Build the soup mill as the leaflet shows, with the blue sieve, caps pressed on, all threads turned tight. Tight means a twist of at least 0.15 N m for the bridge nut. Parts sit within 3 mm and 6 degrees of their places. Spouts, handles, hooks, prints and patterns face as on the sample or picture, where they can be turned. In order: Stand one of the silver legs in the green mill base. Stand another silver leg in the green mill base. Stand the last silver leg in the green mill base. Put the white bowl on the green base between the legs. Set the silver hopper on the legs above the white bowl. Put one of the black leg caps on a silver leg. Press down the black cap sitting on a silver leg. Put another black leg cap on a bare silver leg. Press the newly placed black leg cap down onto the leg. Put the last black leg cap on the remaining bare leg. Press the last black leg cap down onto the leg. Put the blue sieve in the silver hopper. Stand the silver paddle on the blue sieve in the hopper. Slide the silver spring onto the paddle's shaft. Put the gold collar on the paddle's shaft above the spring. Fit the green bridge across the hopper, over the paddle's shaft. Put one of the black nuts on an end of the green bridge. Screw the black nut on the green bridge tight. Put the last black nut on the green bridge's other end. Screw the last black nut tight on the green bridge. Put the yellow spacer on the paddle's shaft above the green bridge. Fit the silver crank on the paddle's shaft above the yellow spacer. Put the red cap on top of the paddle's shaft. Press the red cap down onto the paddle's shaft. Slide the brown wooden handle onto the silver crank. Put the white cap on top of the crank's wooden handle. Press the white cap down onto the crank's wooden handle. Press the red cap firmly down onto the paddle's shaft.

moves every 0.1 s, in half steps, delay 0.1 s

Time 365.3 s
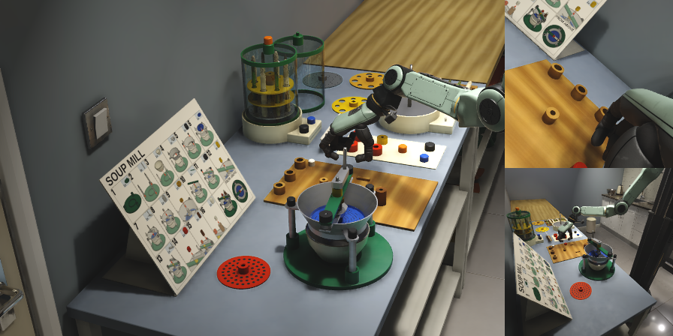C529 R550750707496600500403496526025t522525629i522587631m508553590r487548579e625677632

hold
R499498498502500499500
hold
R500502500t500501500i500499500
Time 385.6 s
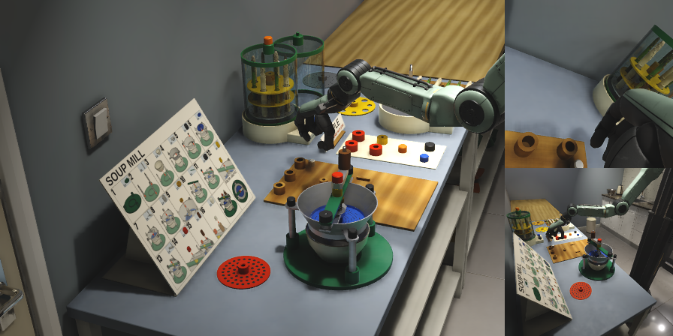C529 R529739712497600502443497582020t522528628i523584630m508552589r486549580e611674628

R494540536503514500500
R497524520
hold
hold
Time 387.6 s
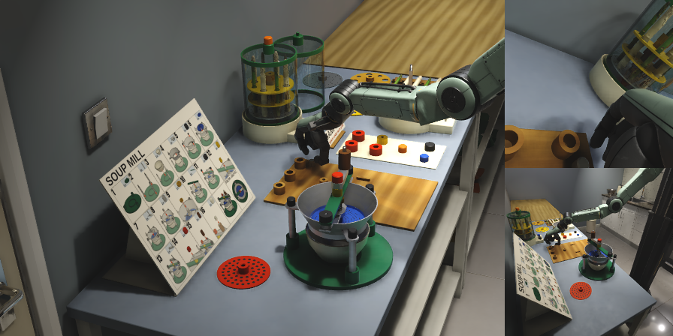C529 R528754720498600503451496587019t522530628i523583630m508552589r486549580e605671635

R500518500i501495500
R500512500t500501500i500495500
Rt500502500i500495500
Rt500503500i500495500
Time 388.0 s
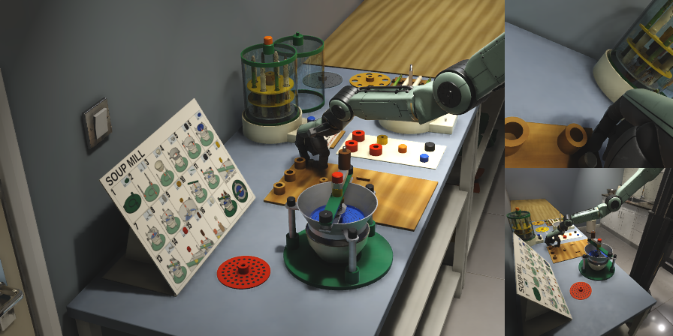C529 R528758720498600503451496587011t522534628i524576630m508552589r486549580e603669637

Rt500504500i501495500
Rt500504500i501495500
Ri501495500
Rt500500499i500499499r500500499
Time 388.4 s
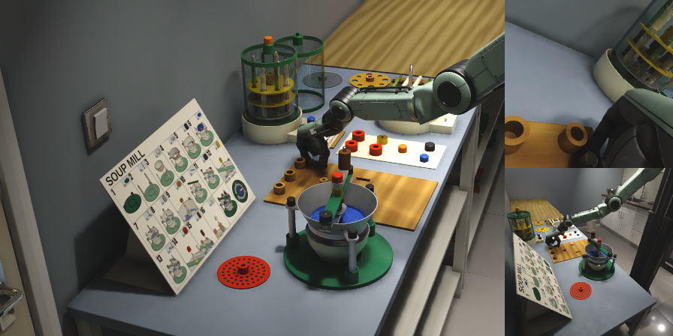C529 R528758720498600503451496587005t522537629i524571631m508552589r486549580e603669637

Rt500502498i500497497m500500497r500500497
Rt500503498m500500496r500500496
Rt500505498i500496498
R499488498m500500496r500500497
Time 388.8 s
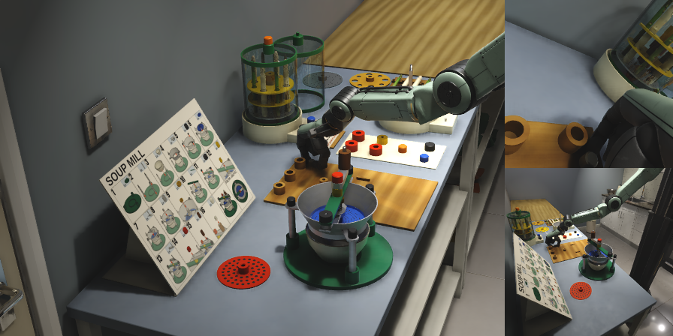C529 R528758720498600503451496587004t522537628i524570630m508552587r486549577e603669637

R499474498m500500496r500500497
R502466486i501496499m500500496r500500497
R505460472m500500496r500501497
R507458461t501503499m500500496r500501497
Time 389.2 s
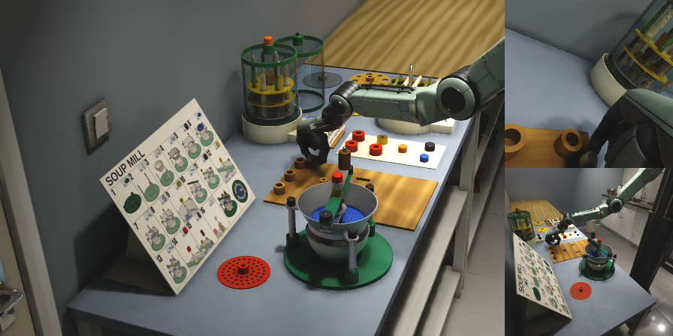C529 R528753719498600503451496587004t522538628i524570630m508552582r486549573e606673634

R508454453
R510454446m500501497r500501497
R512452437
R512446430
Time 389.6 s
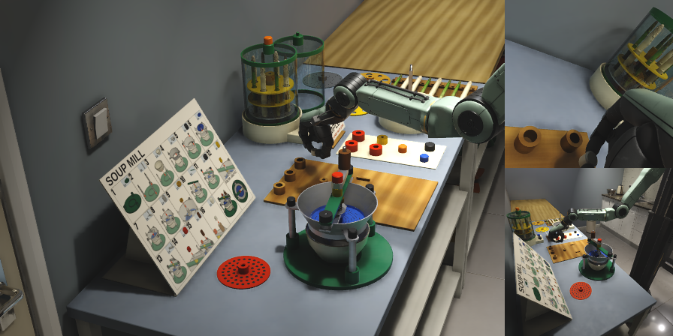C529 R530743709497600504451496587004t523538628i525570631m508553578r486550570e612681624

R513442422497500500500m500501499r500501498
R514438416
R516438415
R514440414497500500500
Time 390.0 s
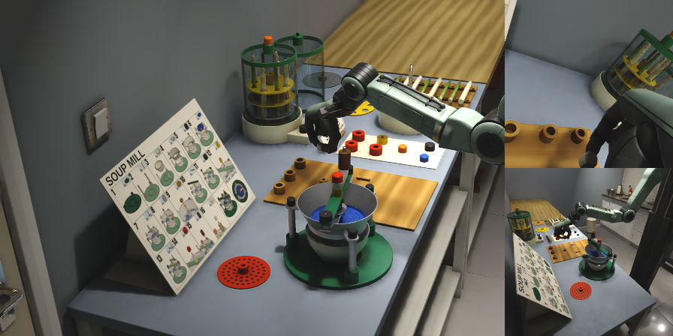C529 R533730692497600503451496587005t523538628i525570631m508554576r486551568e619688613

R514440414
R514440414
R513442412
R515442411497500500500
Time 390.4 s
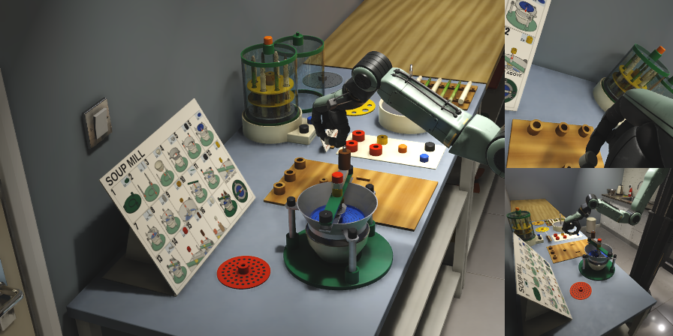C529 R536717673496600503451496587005t523538628i525570631m508554576r486551567e625692604

R515444411
R515444411
R515448411
R515452411
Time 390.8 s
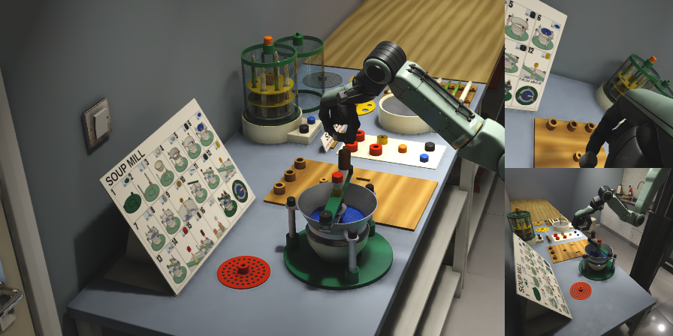C529 R539704653496600503451496587005t523538628i525570631m508554576r486551567e627693597

R513462422496500498500
R510478439
R507492461
R503500483
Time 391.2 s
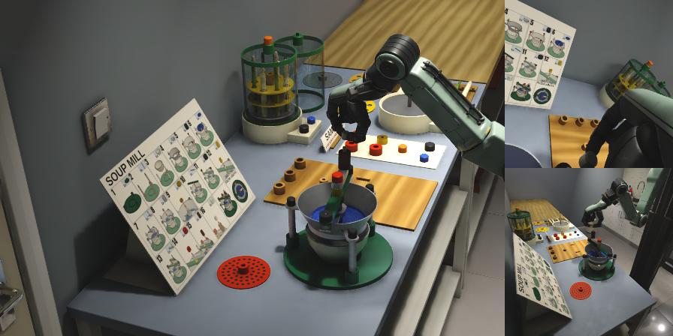C529 R542695636496600502451496587005t523538628i525570631m508554576r486551567e628694593

hold
R498500501
hold
hold
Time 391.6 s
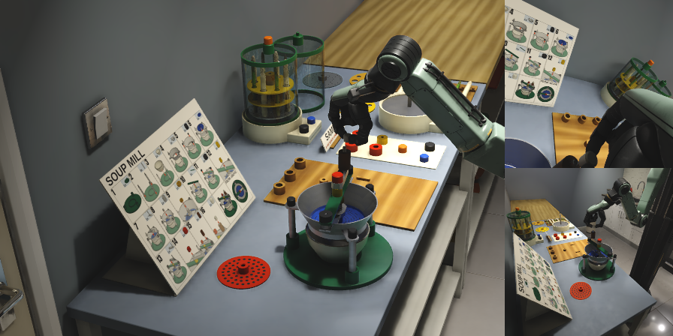C529 R542695634496600501451497587005t523538628i525570631m508554576r486551567e628694593

R496504498498498501500
R490510497
R492512499500500503500
R494510499
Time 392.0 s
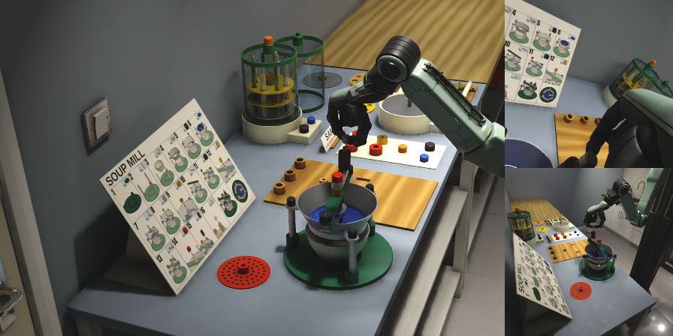C529 R541696633496600500450498587005t523538628i525570631m508554576r486551567e628694593

R499510498
R499512498
R500514500
R500514500
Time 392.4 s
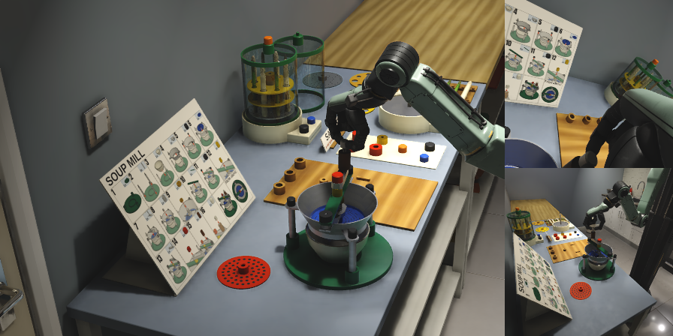C529 R540699633495600500451497587005t523538628i525570631m508554576r486551567e629694592

hold
hold
R500500500
hold
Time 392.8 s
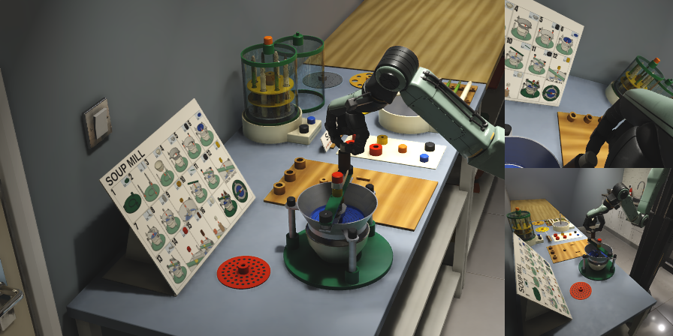C529 R540701633495600500450497587005t523538628i525570631m508554576r486551567e630694592

hold
Rt500501500i500499500
Rt500499500i500501500
hold
Rt500499500
R500494500t500499500i500501500
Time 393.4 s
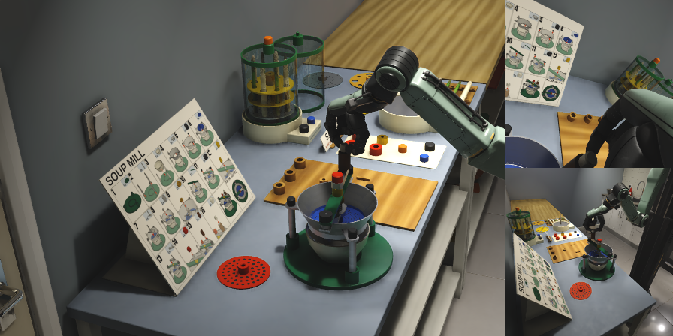C529 R540701633495600500450497587007t523537628i525571631m508554576r486551567e630694592

R500486500t500496500i500503500
R502482499i499504500
R502482499t500498500i499504500m500499503r500499502
R500486500t500501500m500499507r500499506
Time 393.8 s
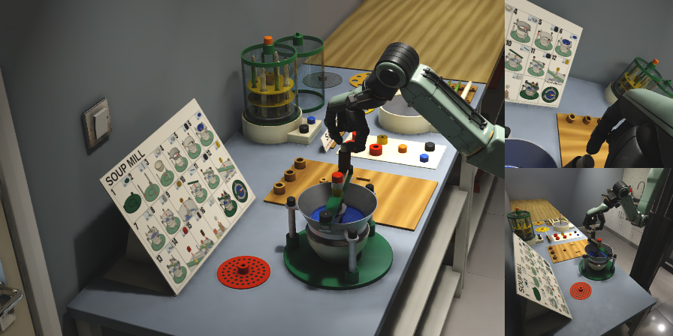C529 R541698633495600500451497587011t523533628i524574631m508554576r486551567e629694592

R500494500t500503500r500499506
Rm500500507r500499507
Rm500500506r500499506
Ri500498500m500499506r500498506
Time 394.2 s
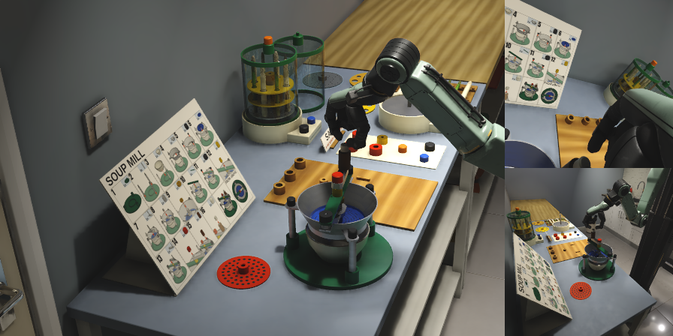C529 R541697633495600500450497587010t523535628i524576631m508553583r486550574e628694592

Rt500504501i501495500r500499504
Ri501495500m500500502
Rt500504500i501494499
Ri500495500
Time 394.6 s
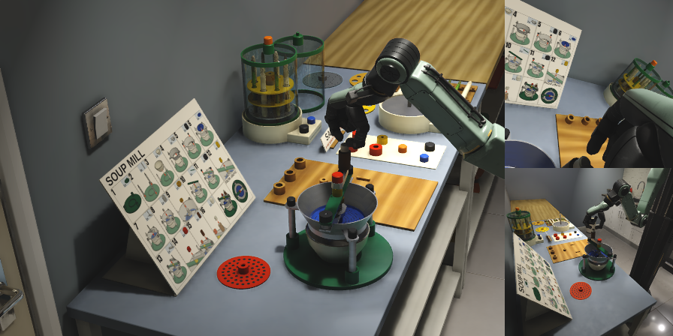C529 R541697633495600500450497587005t523538629i524572631m508552589r486548580e628694592

Rt500502500i500495500
Rt499503500i500495500
R501502502t500504500i501495500
R501506502t500505500
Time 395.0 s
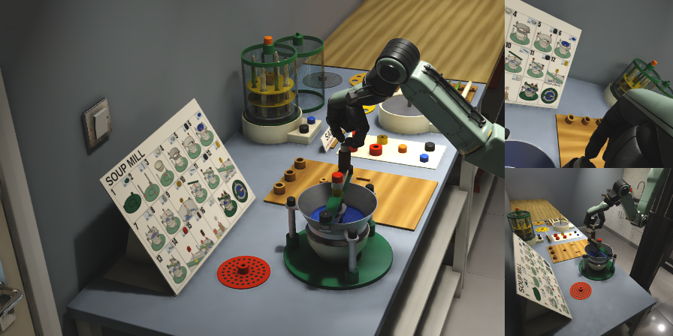C529 R541697633495600500450497587000t522541629i525566631m508552589r486548580e628694592

R501510504t500505500
R502510506t500504500i500499500
R503512508t500504500
R503516510t500501500
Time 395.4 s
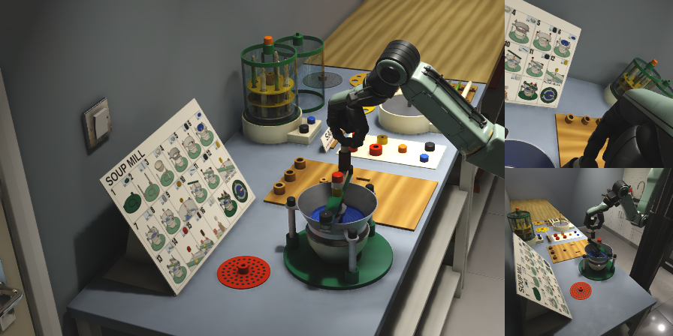C529 R541698634495600500451497587000t522546629i526563630m508552590r486548580e629694592

R501516509t500503498i500497498m500500499r500500499
R501518509t501505497i501494497m500500496r500500496
R501524509t501507497i501493497
R500528507m500500496r500500496
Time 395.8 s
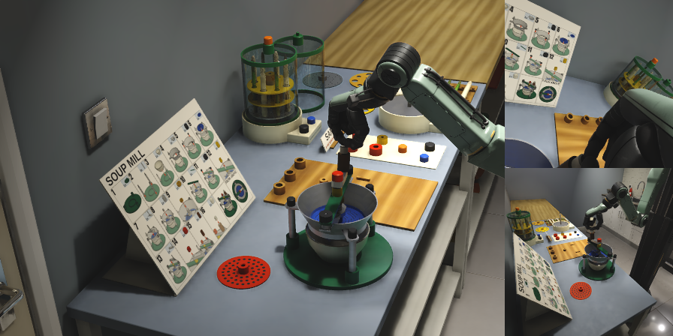C529 R541700636494600500450497587000t522548628i525562629m508553588r486548578e630694593

R501528504m500500496r500500497
R501528504m500500496r500500497
R501530502m500500496r500501497
R503532500m500500496r500501497
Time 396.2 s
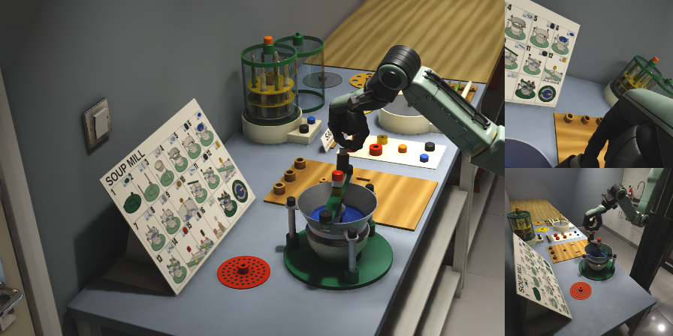C529 R541702637493600500451496587000t522548627i526561629m508553583r486548574e632694593

Rm500500496r500501497
Rm500500497r500501497
Rm500501497r500501497
R500530500
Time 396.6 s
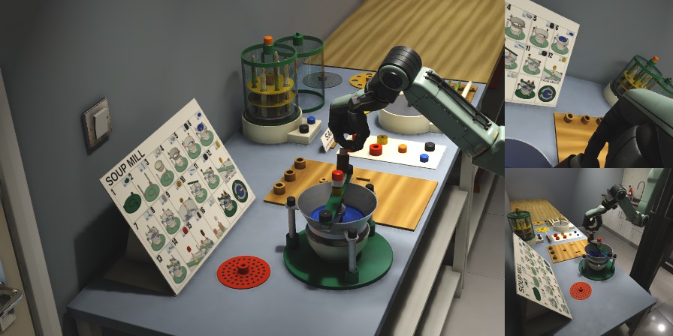C529 R542702637493600500451496587000t523548626i526562628m508553578r486550570e632695592

Rm500501498r500501498
R500516497t501505499i501495499m500501500r500501500
R497486492t500501500i500501500m500500502r500499504
R492468481502494496500t500495502i499508502m500499509r500499506
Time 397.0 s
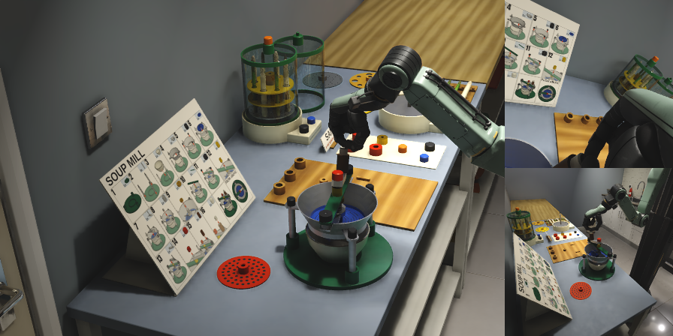C529 R542702637493600500451497587000t523547627i526561628m508554576r486551568e632695593

R487468465502484496500t499493502i498511502m500496511r500496509
R485480452503474498500t500494501m500498510r500498508
R483498446503468498500m499500506r500499506
R483514446502468499500i500501500m499501502
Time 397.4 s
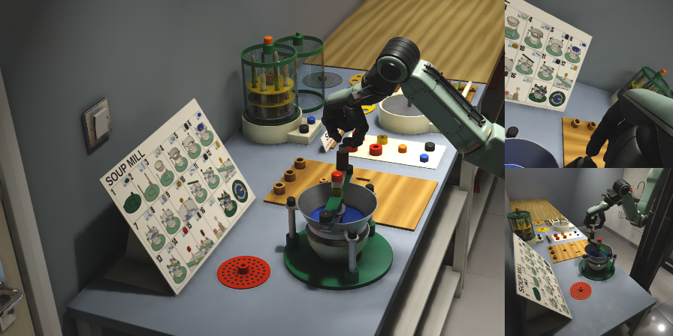C529 R539696630496600501441497581000t522542629i524571631m508551587r486548577e628694592

R481524450502468499500m500501501
R485530459500470497500
R491532474500476497500
R496526488500484500500
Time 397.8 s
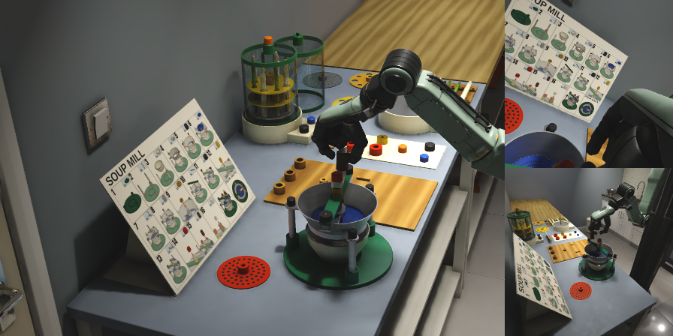C529 R535701619498600502423497564002t522541628i524573631m508552589r486548580e631695590

R499512496
R500502500498498501500
R500500500
hold
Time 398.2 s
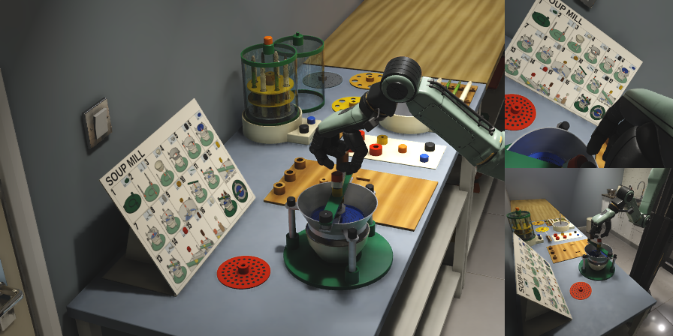C529 R535704617498600502418497558003t522541628i524573631m508552589r486548580e634695590

Rt500503500i500497500
Rt500505500i501495500
Ri501495500
Rt500503500i501495500
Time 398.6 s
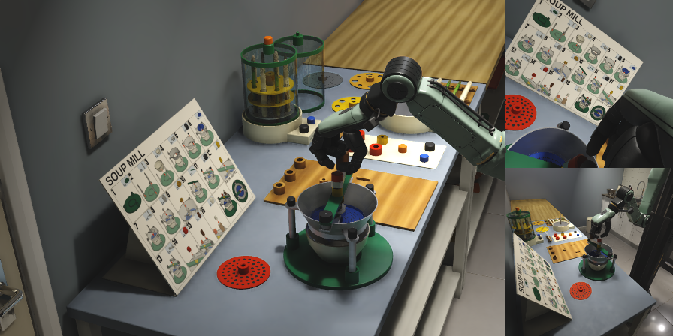C529 R535704617498600502418497558000t522543628i524570631m508552589r486548580e634695590

R498504501t500503500i500495500
R498510501t500503500i500495500
R500514500t500503500
R500516500t500501500i500499499
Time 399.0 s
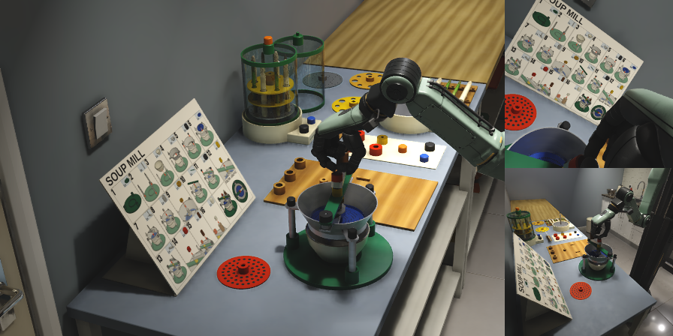C529 R535705617498600502418497558000t522547629i525564631m508552589r486548580e634695590

R500518500t500502499i500497499m500500499r500500499
R502522499i500497499m500500497r500501497
R500526497t501505498i501494498m500500496r500500496
R500528497t501507497i501493497m500500496
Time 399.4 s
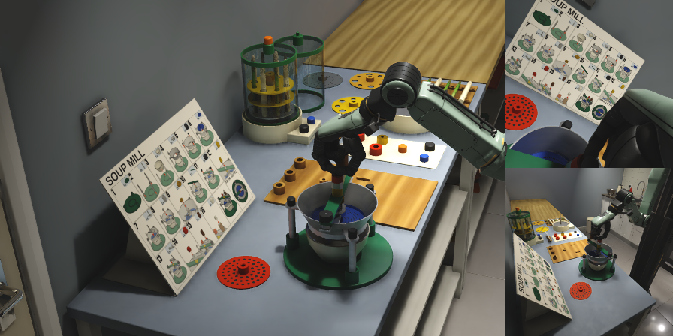C529 R534707617497600502418496558000t522547628i525562629m508552588r486548579e636695589

R502530499i501494498m500500496r500500497
R502530499m500500496r500500497
Rm500500496r500500497
Rm500500496r500501497
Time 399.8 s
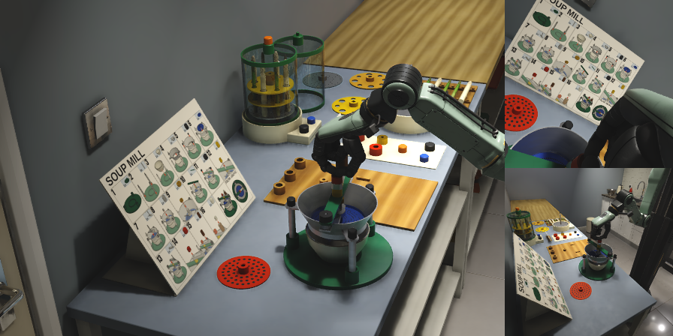C529 R534707617496600502419496558000t522548627i526562628m508552583r486549574e636695589

Rm500500496r500501497
R502516499t501504500i501496500m500500498r500500498
R502490499t498492506i498509506m500500503r500499502
R507460503t498477511i496525510m499500509r500499507
